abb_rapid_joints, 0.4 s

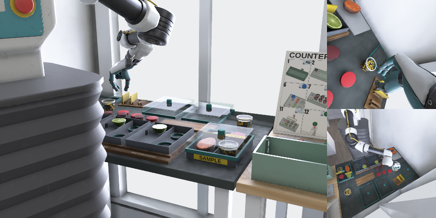R joints -1 64 73 90 -42 -64, 424 -619 101, 21 -23 -95, 86 50 7, 22, tips 15 28 125, 24 64 126, 6 66 126, -10 40 66, -22 39 60. Torso joints 392. Base. Camera -776 232 439, 71 -64 -28, -67 -74 -2
MoveAbsJ [-1.3,63.5,73.4,90.3,-42.1,-63.8], vmax, fine, tool0;
g_MoveTo 22.2;
Set_thumb [14.8,27.6,124.7];
Set_index [23.8,64.0,125.9];
Set_middle [5.9,65.6,125.6];
Set_ring [-10.2,40.4,65.9];
Set_little [-21.7,39.1,59.5];
Set_torso [391.5];
Set_base [0.0,0.0,0.0];

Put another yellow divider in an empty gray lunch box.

MoveAbsJ [2.3,62.7,68.4,92.4,-44.1,-71.2], vmax, fine, tool0;
g_MoveTo 2.3;
Set_thumb [15.8,42.6,120.7];
Set_index [22.8,55.0,123.0];
Set_middle [5.9,56.4,122.6];
Set_ring [-10.2,40.4,63.9];
Set_little [-20.7,39.1,57.5];
Set_base [0.0,-0.1,0.0];
